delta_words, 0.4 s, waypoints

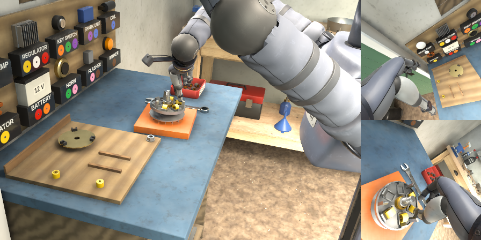R 22 476 1078, 14 99 8, -20 -5 98, 10, tips 14 28 124, 15 64 126, 7 43 74, -10 40 66, -21 39 60. L -118 126 788, 0 100 0, 100 0 -8, 96, tips 15 12 123, 21 -106 124, 4 -106 125, -13 -107 122, -28 -104 102. Base. Camera 570, 3 46 89, 100 -6 0

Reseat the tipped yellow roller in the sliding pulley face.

R down 8 away 3 tipaway 0 close 1t502501500i500500500m500501499r500500500l500500500 L left 1 away 1 B500500500
